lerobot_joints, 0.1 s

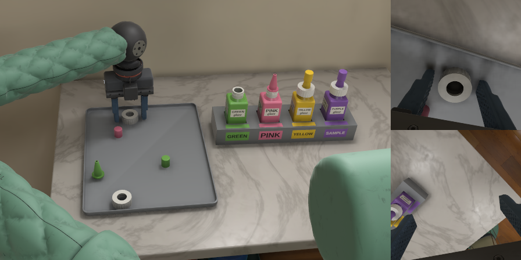R joints 118 46 -96 98 -69 101 -107, 760 -235 282, 0 0 -100, -34 -94 0, 110. L joints 111 65 -113 105 97 -84 56, 743 441 19, 0 0 -100, 31 -95 0, 56. Torso joints 504. Camera -261 214 829, 77 5 -64, 10 -99 4
{"right_j1.pos": 118.1, "right_j2.pos": 45.9, "right_j3.pos": -96.4, "right_j4.pos": 98.1, "right_j5.pos": -69.2, "right_j6.pos": 100.7, "right_j7.pos": -106.9, "right_grip.pos": 100, "left_j1.pos": 111.1, "left_j2.pos": 64.6, "left_j3.pos": -113.4, "left_j4.pos": 104.9, "left_j5.pos": 97.2, "left_j6.pos": -83.5, "left_j7.pos": 56.1, "left_grip.pos": 51, "t1.pos": 503.8}

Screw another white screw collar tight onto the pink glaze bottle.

{"right_j1.pos": 118.0, "right_j2.pos": 45.9, "right_j3.pos": -96.4, "right_j4.pos": 98.1, "right_j5.pos": -69.2, "right_j6.pos": 100.7, "right_j7.pos": -106.9, "right_grip.pos": 100, "left_j1.pos": 111.1, "left_j2.pos": 64.6, "left_j3.pos": -113.4, "left_j4.pos": 104.9, "left_j5.pos": 97.2, "left_j6.pos": -83.6, "left_j7.pos": 56.0, "left_grip.pos": 31, "t1.pos": 503.8}
